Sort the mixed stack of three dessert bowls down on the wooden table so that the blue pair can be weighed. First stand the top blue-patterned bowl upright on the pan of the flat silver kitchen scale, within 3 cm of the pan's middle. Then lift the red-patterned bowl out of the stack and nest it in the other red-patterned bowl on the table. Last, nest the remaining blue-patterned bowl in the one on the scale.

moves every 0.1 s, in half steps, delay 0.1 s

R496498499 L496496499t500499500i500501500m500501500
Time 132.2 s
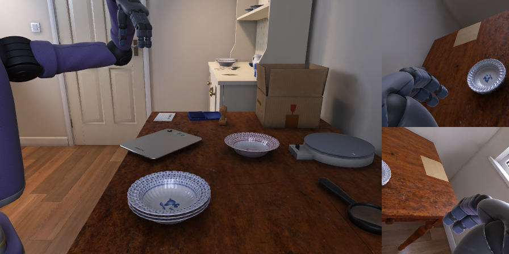C518 R398511359499600500569501428082t517489604i526592607m507592607e335466316 L463502431500600500431500573083t517511604i526408607m507408607e436512499

L499506492t500489501i500512500m500512500
L503520478
L509538459498502498500i500511500m500511500
L513554443t500495500i500504500m500504500
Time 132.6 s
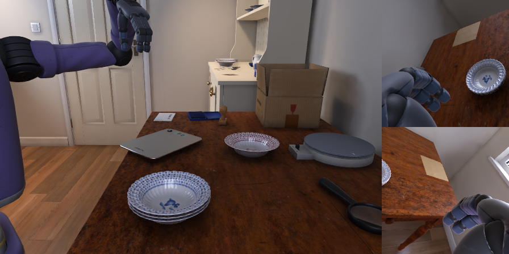C518 R398511359499600500569501428082t517489604i526592607m507592607e335466316 L464506428500600500431500573067t517501605i526419607m507419607e436512499

L514562437498502498500t500493501i500503500
L515564433498502498500t500483500i500510499m500505500
L515564433498502498500t500499500i500501500m500501500
L515564433498502498500
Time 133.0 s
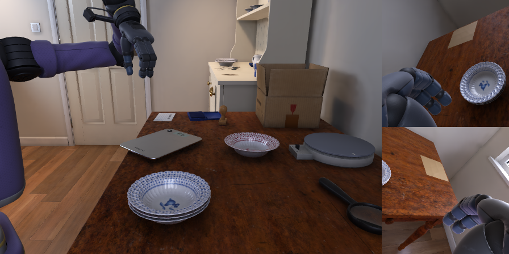C518 R398511359499600500569501428082t517489604i526592607m507592607e335466316 L468520414501600499432502574050t517490606i526425607m507425607e438512497

L515564433496502497500
L515564433496502497500t500504500
Re502504498 L515564433498502498500e529484460
L515564433498502498500e532480454
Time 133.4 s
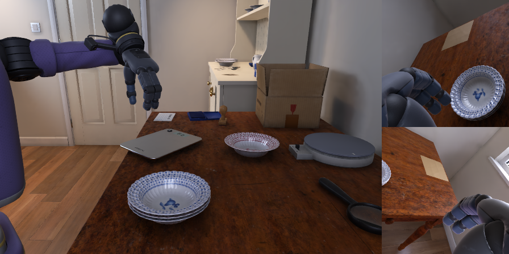C518 R398511359499600500569501428082t517489604i526592607m507592607e335466316 L472535399502600498434503575058t517496606i526423607m507423607e443510491

L515562433496502497500e531476448
L514566435e531478444
L513564441500502500500e529476442
L511564453502502500500e523482443
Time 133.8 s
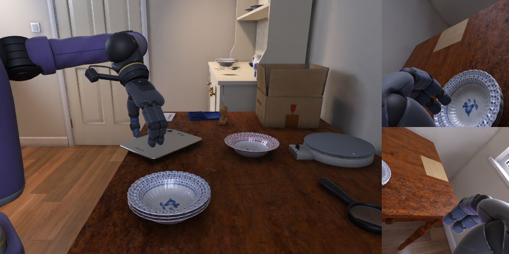C518 R398511359499600500569501428082t517489604i526592607m507592607e336466316 L476552383503600497435504576059t517497606i526422607m507422607e451504477

L507556471504502503500e517488454
L500548488505502505500e514486466
L498532498504500503500
L498510500
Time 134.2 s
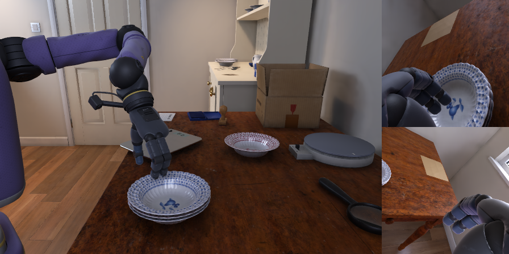C518 R398511359499600500569501428082t517489604i526592607m507592607e336466316 L478563379500600500435500576059t517497606i526422607m507422607e453502470

L496496501500500500500
hold
L498496500
R498498500 L498500500
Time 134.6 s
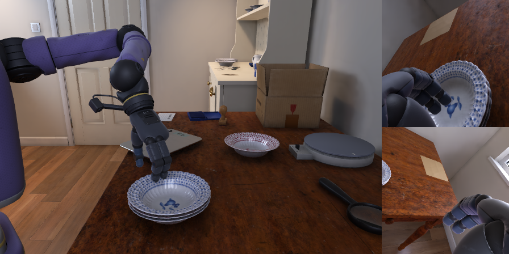C518 R398511359499600500569501428082t517489604i526592607m507592607e335466316 L478563379500600500435500576059t517497606i526422607m507422607e453502470

L498504500
L500506500
L500506500
L500508500
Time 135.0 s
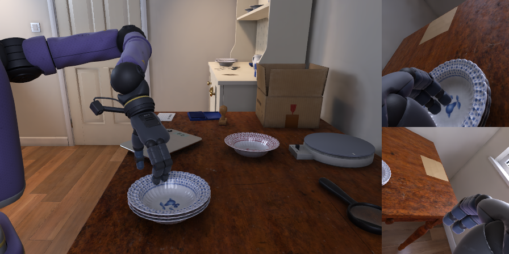C518 R398511359499600500569501428082t517489604i526592607m507592607e336466316 L478565378500600500435500576059t517497606i526422607m507422607e454502469

L500508502
L500508502e502490490
L500508500e502486488
L498506500
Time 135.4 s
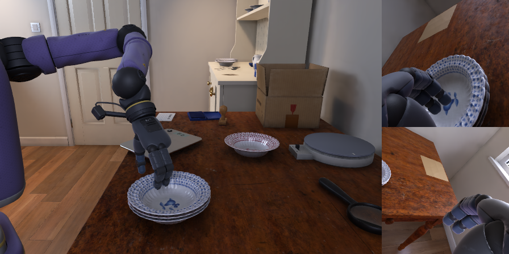C518 R398511359499600500569500428082t517489604i526592607m507592607e335465316 L479567379500600500435500576059t517497606i526422607m507422607e454501468

L496510499
L498508500
L498506502
L496506501
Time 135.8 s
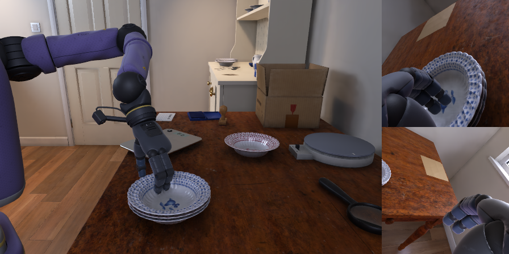C518 R398511359499600500569501428082t517489604i526592607m507592607e336466316 L479570378500600500435500576059t517497606i526422607m507422607e454501467

L496508501
L498508500
L498508500
L498508500
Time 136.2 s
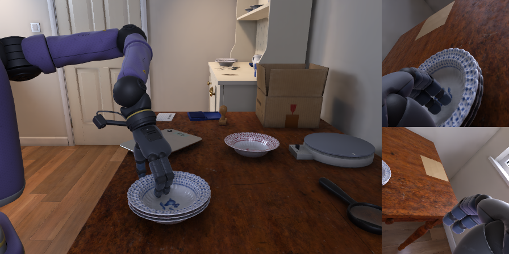C518 R398511359499600500569501428082t517489604i526592607m507592607e335466316 L479572378500600500435500576059t517497606i526422607m507422607e454502467

L498506502
L498506502e502492488
L496508501e502488486
L496508499
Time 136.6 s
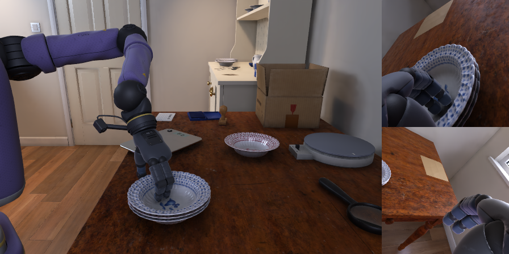C518 R398511359499600500569501428082t517489604i526592607m507592607e335465316 L479574379500600500435500576059t517497606i526423607m507423607e454502466

R498498500 L498496500
L498496502
hold
hold
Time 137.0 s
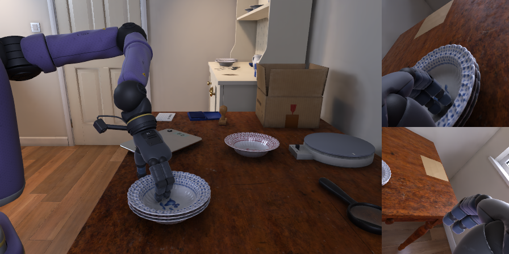C518 R398511359499600500569501428082t517489604i526592607m507592607e336465316 L479574378500600500435501576059t517497606i526422607m507422607e454501465

hold
hold
L495488503504500503500t500497500i500503500m500503500
L493480505505500505500t500496500i500505500m500505500
L491476505507500505500t500496500i500505500m500505500
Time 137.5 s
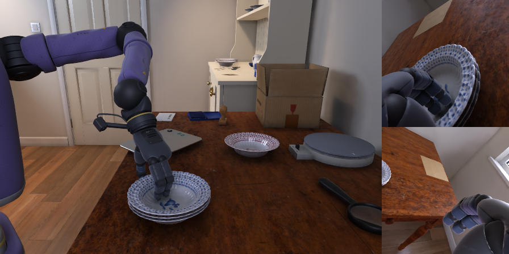C518 R398511359499600500569501428082t517489604i526592607m507592607e335465316 L478573379499600501435498576057t517496606i526424607m507424607e454500466

L491478507507500505500t500496500i500505500m500505500
Lt500496500i500505500m500505500
L496492501t500496500i500505500m500505500
Lt500496500i500505500m500505500
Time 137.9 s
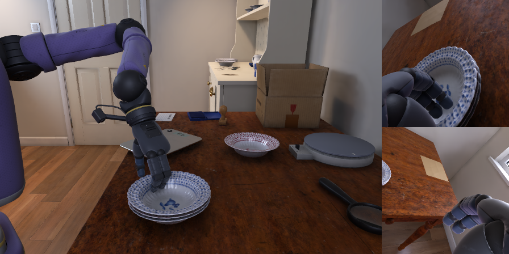C518 R398511359499600500569501428082t517489604i526592607m507592607e335465316 L477570380496600505435494576046t517491606i526430607m507430607e454498466

L498496500t500496500i500505500m500505500
Lt500496500i500505500m500505500
Lt500496500i500506500m500506500
Lt500496500i500505500m500505500
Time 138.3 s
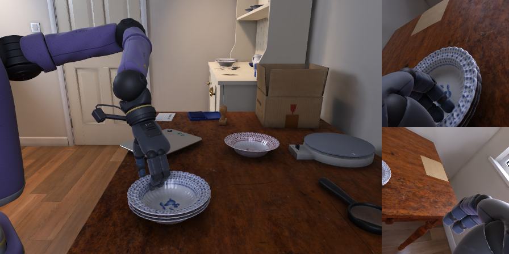C518 R398511359499600500569501428082t517489604i526592607m507592607e335465316 L477570380496600505435494576034t517486606i526437607m507437607e454498466

Lt500496500i500501500m500506500
Lt500495500m500506500
Lt500495500m500506500
Lt500495500m500501500
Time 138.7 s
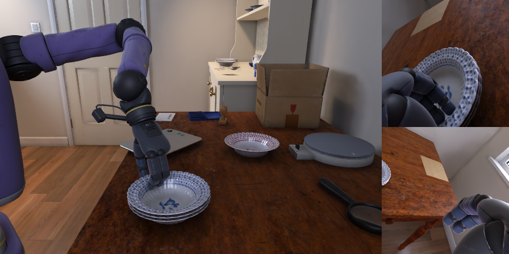C518 R398511359499600500569501428082t517489604i526592607m507592607e335465316 L477570380496600505435494576026t517481606i526440607m507440607e454498466

Lt500495499m500501499
Lt500495499
Lt500496500
Lt501489497i500510497m500506498
Lt502477492i500519493m500512497
Lt504468484i500526488m500515495
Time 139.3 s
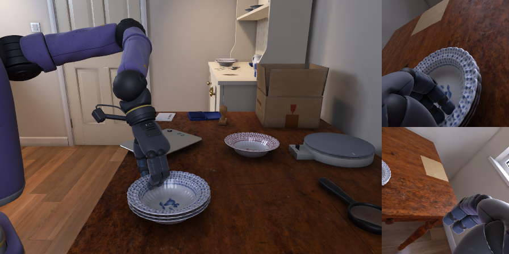C518 R398511359499600500569501428082t517489604i526592607m507592607e335465316 L477570380496600505435494576020t517476605i526440606m507440606e454498466

Li500523489
Lt503468484i500523489
Lt503468485m500512496
hold
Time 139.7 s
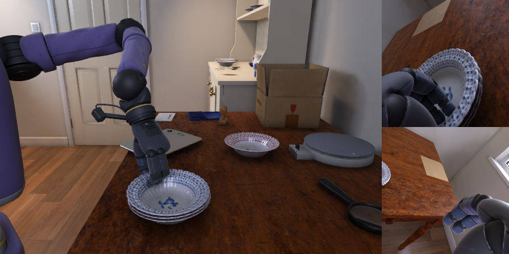C518 R398511359499600500569501428082t517489604i526592607m507592607e335465316 L477569380497600504435495576016t518474605i526443606m507443606e454498466

hold
L496498501500500500500
L496494501495500495500
L495490503489500490500
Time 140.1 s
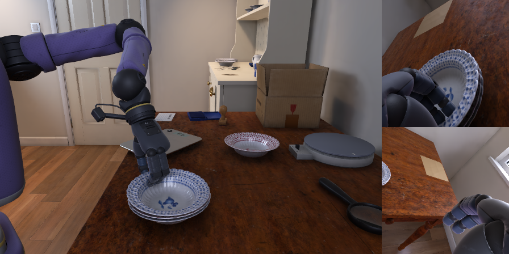C518 R398511359499600500569501428082t517489604i526592607m507592607e336465316 L477569380499600501435498576014t518473605i526443606m507443606e453499468

L493488503486500488500
L493488503482502487500t502472486m500512496
L493488503482502485500
L493488503480500483500
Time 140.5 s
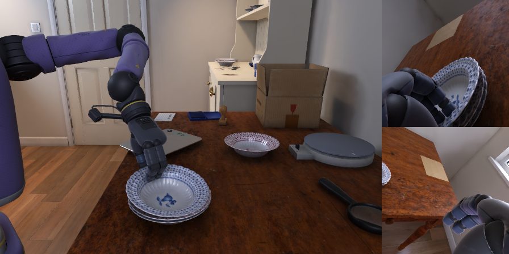C518 R398511359499600500569501428082t517489604i526592607m507592607e335465316 L477567380508599490436513575009t518469603i526445605m507445605e452502473

L494484501477500480500t502473487i500523489m500513496
L493482503473500478500e490518527
L493484503472502475500t503472486e488516524
L493488505472502475500t503480490i500521488m500512495e491516519
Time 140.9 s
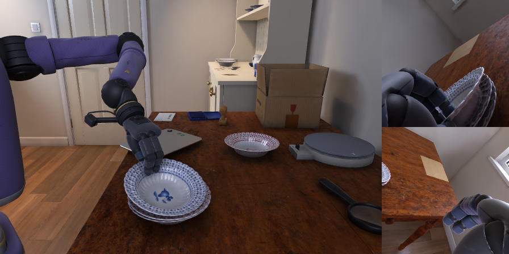C518 R398511359499600500569501428082t517489604i526592607m507592607e335465316 L477564380527591469441541569000t517463601i526449605m507449605e449508482

L495488505471500477500e494512511
L496482501471500477500e497510506
L496478501472500475500e500506500
L493474503472500475500e503502496
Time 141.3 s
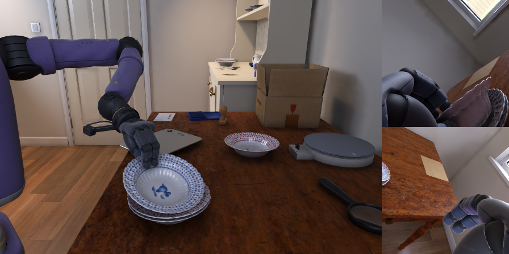C518 R398511359499600500569501428082t517489604i526592607m507592607e335465316 L477561380540579453449562560000t517462602i526450605m507450605e448511484

L493466503472502475500e503500494
L496458499477502480500e503494494
L496456499484500485500e500494498
L496458501491500493500e497496506
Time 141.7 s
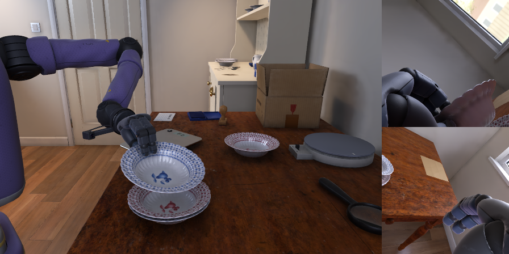C518 R398511359499600500569501428082t517489604i526592607m507592607e335465316 L477554380551561440460579547000t517462601i526450605m507450605e447511484

L498464502496500497500e492502511
L498476500e497502506
hold
Lt502482491i500520487
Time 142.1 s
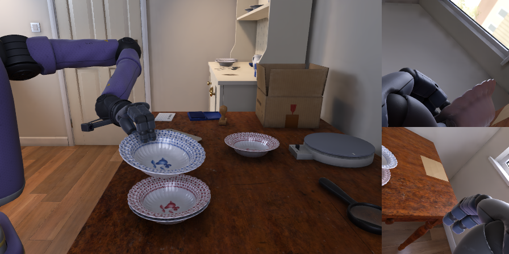C518 R398511359499600500569501428082t517489604i526592607m507592607e335465316 L477549380552559438462581545000t517462601i526450605m507450605e446511487

hold
L498494502498500498500
hold
L498494514
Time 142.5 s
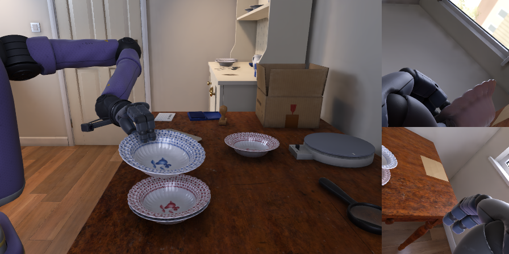C518 R398511359499600500569501428082t517489604i526592607m507592607e335465316 L477548380553558438462581544000t517462601i526450605m507450605e446511487

L494494538
L488492561
L486490577e409576587
L486488587e394566580
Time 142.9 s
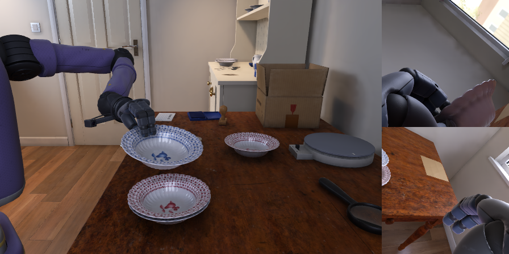C518 R398511359499600500569501428082t517489604i526592607m507592607e335465316 L475548392553558438462581544000t517462601i526450605m507450605e432524502

L485490597
L486492601t502483492i500521487m500511494
L485492605500502500500
L483496605
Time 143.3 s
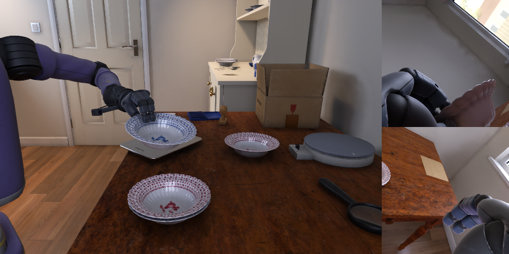C518 R398511359499600500569501428082t517489604i526592607m507592607e335465316 L472547414552558438463581545000t517462602i526450605m507450605e404534516

L485498605
L486502603e390556493
L484506603e402560478
L483508605e417550475
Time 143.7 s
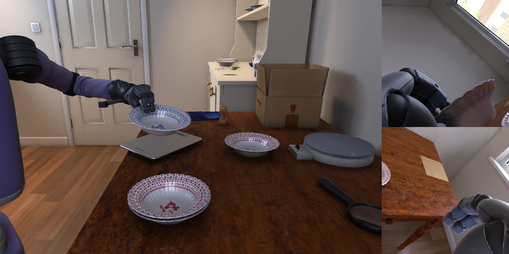C518 R398511359499600500569501428082t517489604i526592607m507592607e335465316 L470548435552558438463581545000t517462602i526450605m507450605e383542517

L484508603500502500500e439536476
L485512595
L486528575502502502500
L486542550504500503500
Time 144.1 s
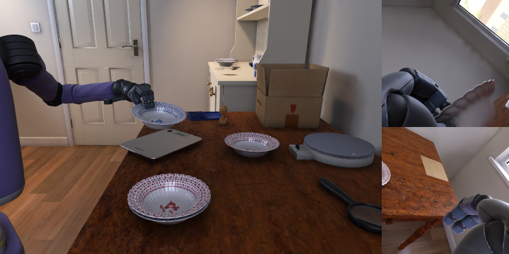C518 R398511359499600500569501428082t517489604i526592607m507592607e335465316 L466551456552559437463581545000t517462602i526450605m507450605e367551512

L487546528505500505500
L487546516507500505500
L488540510509500506500
L489532508509500507500t502484492i500521486m500512493
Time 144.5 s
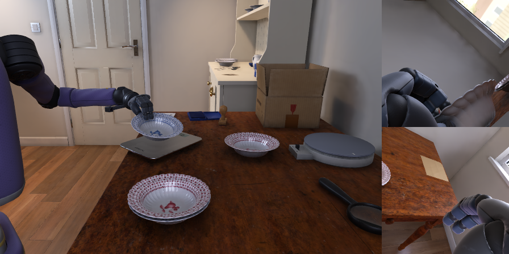C518 R398511359499600500569501428082t517489604i526592607m507592607e335465316 L464563463549564441459576550000t517462602i526450605m507450605e363552510

L491526507509500507500
L493520507507500505500
hold
L498500500
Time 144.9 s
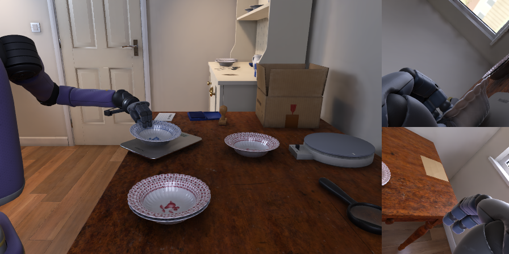C518 R398511359499600500569501428082t517489604i526592607m507592607e335465316 L463568464546569444456572554000t517463602i526451605m507451605e363550511

hold
hold
L498498500500500502500
Lt502483492i500519488m500510494
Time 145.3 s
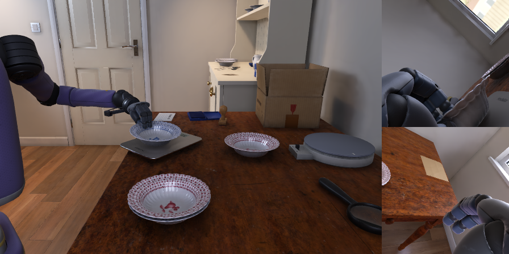C518 R398511359499600500569501428082t517489604i526592607m507592607e335465316 L463569464546569444456572554000t517463602i526451605m507451605e363550511

Lt501492497i500510495m500505498
Lt500501500i500499500m500499500
L496496501t500502500i500498500m500498500
L495496503t500504500i500496500m500496500
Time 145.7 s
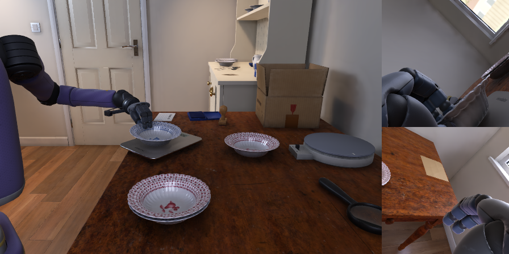C518 R398511359499600500569501428082t517489604i526592607m507592607e335465316 L463569464545570444456572554000t517465603i526449605m507449605e363550511

L493496507t500514502i500488501m500488501
L488494512t500527502i500481501m500480501
L485492516t500529501i500484501m500484501
L483490518t500517500
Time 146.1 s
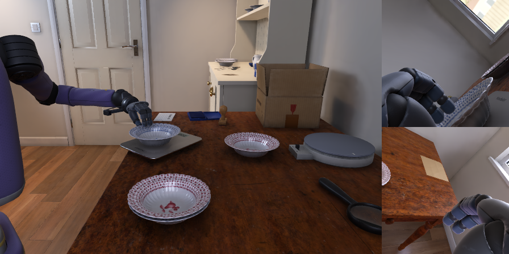C518 R398511359499600500569501428082t517489604i526592607m507592607e335465316 L461568466545570444456572554034t517484605i526434606m507434606e362550511

L485482516t500504500e488494500
L488474512t500497501e492494501
L493460503504500503500i500499500m500499500
L500444486509500506500
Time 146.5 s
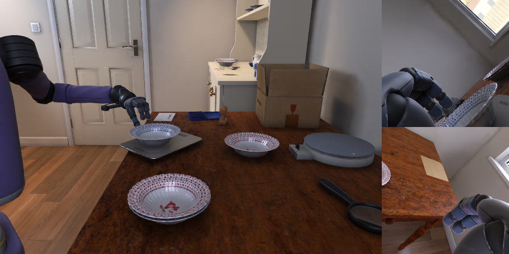C518 R398511359499600500569501428082t517489604i526592607m507592607e336465316 L459564469545570445455571554049t517493605i526429606m507429606e359548511

L511442459515506510500e535446534
L522450437518512513500e568460531
L531466418520516513500e593470527
L533484406520520513500e617478519
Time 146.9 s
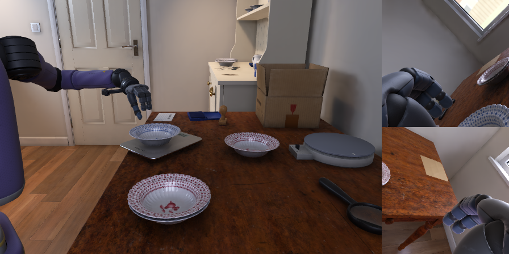C518 R398511359499600500569501428082t517489604i526592607m507592607e336465316 L462554458536580451454560565048t517492606i526428606m507428606e366538517

Re502504498 L534498402520522513500e629492502
L534500400520524513500e636500487
L534498402520524511500e640492474
L534498400523524510500e643468464
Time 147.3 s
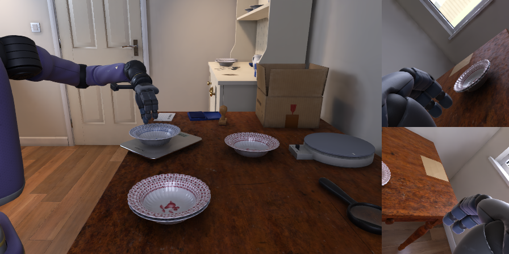C518 R398511359499600500569501428082t517489604i526592607m507592607e336466316 L471554434517591461463542583048t517492606i526428606m507428606e401534517

L534500400523524508500
L534500400523524506500
L532500400523524506500
L530502398523524506500
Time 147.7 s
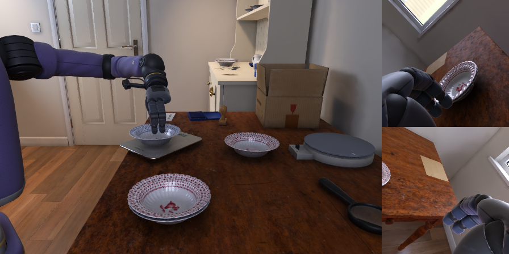C518 R398511359499600500569501428082t517489604i526592607m507592607e336466316 L478555415506596475476526593048t517492606i526428606m507428606e423525508

L532502398524524504500
L532502398524526502500
L527512407524524500500e576426368
L523524421522520499500e552442375
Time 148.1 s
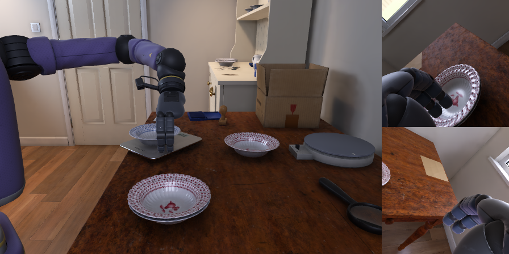C518 R398511359499600500569501428082t517489604i526592607m507592607e335465316 L486556393499600493493507600048t517492606i526428606m507428606e447509485

L515532446518512499500e534466400
L502542474514506498500e518484436
L497532495e509494467
L498510502502500498500e502496488
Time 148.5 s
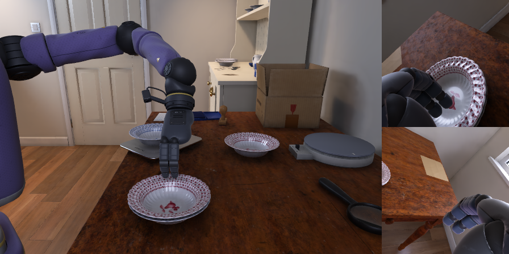C518 R398511359499600500569501428082t517489604i526592607m507592607e336465316 L489565384500600506502494600048t517492606i526428606m507428606e455500464

hold
hold
hold
L496496499
hold
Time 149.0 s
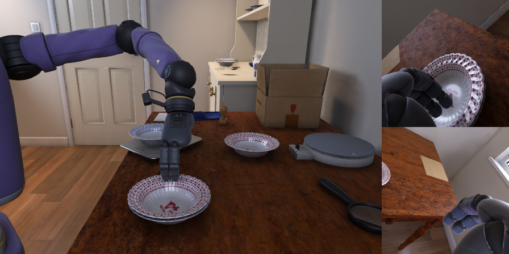C518 R398511359499600500569501428082t517489604i526592607m507592607e335465316 L489566384500600507501493600048t517492606i526428606m507428606e455499464

L494494499
L494492501
hold
hold
hold
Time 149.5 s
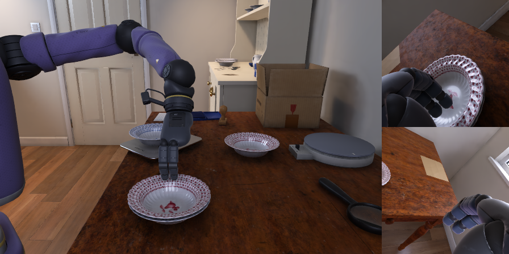C518 R398511359499600500569501428082t517489604i526592607m507592607e336465316 L488565384500600506501494600048t517492606i526428606m507428606e454499464

L496508499t500496500i500505500m500505500
L496518497
L498522498t500496500i500505500m500505500
L498520500t500496500i500505500m500505500
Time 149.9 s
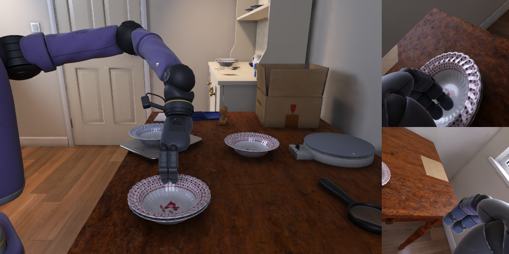C518 R398511359499600500569501428082t517489604i526592607m507592607e336465316 L489569384500600507501493600040t517488606i526433606m507433606e455500463

Lt500496500i500505500m500505500
L496500499t500496500i500505500m500505500
Lt500496500i500505500m500505500
Lt500495500i500505500m500505500
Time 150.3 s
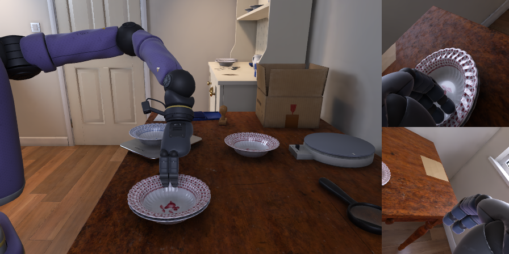C518 R398511359499600500569501428082t517489604i526592607m507592607e336465316 L489571384500600506501494600031t517484606i526438606m507438606e455501463

L498496502t500495500i500505500m500505500
Lt499495500i500499500m500505500
Lt499495500m500505500
Lt500495500m500505500
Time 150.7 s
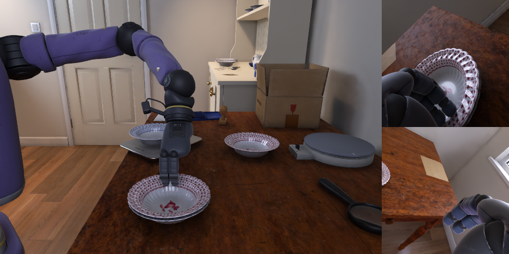C518 R398511359499600500569501428082t517489604i526592607m507592607e335465316 L489571384500600506501494600021t517478606i526442607m507442607e455501463

Lt500499500i500501500m500501500
Lt501487496i500510496m500506498
Lt503474490i500519492m500511496
Lt504466484i500524488m500514495
L496498501500500500500m500513495
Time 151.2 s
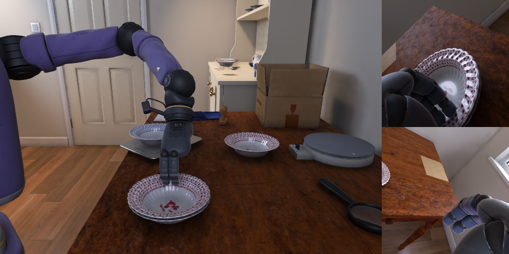C518 R398511359499600500569501428082t517489604i526592607m507592607e336465316 L489570384500600506501494600016t517475605i526444606m507444606e455501463

Lt504467484i500524488m500514495
L496500501
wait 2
L496500501502500500500
L496496501498500500500
